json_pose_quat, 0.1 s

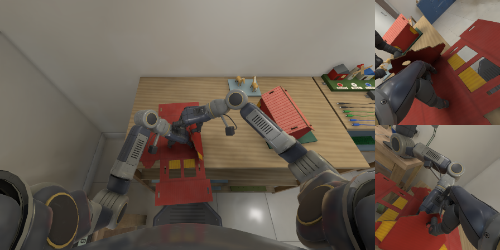R 402 10 979, -2 33 -94, -7 94 33, 30, tips 17 15 107, 16 76 107, 6 43 74, -10 40 66, -21 39 60. L 384 31 866, 1 0 -100, 1 100 0, 57, tips 15 3 124, 15 -95 125, 6 -43 74, -9 -40 65, -21 -39 60. Base. Head 0 58. Camera 98 -2 1509, 53 0 -85, 0 -100 0
{"right": {"position": [0.402, 0.010, 0.979], "rotation": [0.006, 0.035, -0.985, -0.170], "gripper": 0.030, "thumb": [0.017, 0.015, 0.107], "index": [0.016, 0.076, 0.107], "middle": [0.006, 0.043, 0.074], "ring": [-0.010, 0.040, 0.066], "little": [-0.021, 0.039, 0.060]}, "left": {"position": [0.384, 0.031, 0.866], "rotation": [0.007, 0.003, 1.000, -0.002], "gripper": 0.057, "thumb": [0.015, 0.003, 0.124], "index": [0.015, -0.095, 0.125], "middle": [0.006, -0.043, 0.074], "ring": [-0.009, -0.040, 0.065], "little": [-0.021, -0.039, 0.060]}, "base": [0.000, 0.000, 0.000], "head": [0.001, 1.012]}

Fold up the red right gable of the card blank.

{"right": {"position": [0.403, 0.005, 0.981], "rotation": [0.006, 0.034, -0.985, -0.170], "gripper": 0.026, "thumb": [0.016, 0.018, 0.106], "ring": [-0.010, 0.040, 0.065]}, "left": {"position": [0.380, 0.031, 0.848], "rotation": [-0.001, -0.001, 1.000, 0.008], "gripper": 0.054, "thumb": [0.023, -0.003, 0.125], "index": [0.015, -0.100, 0.125], "ring": [-0.009, -0.040, 0.066], "little": [-0.021, -0.039, 0.059]}, "head": [0.002, 1.011]}
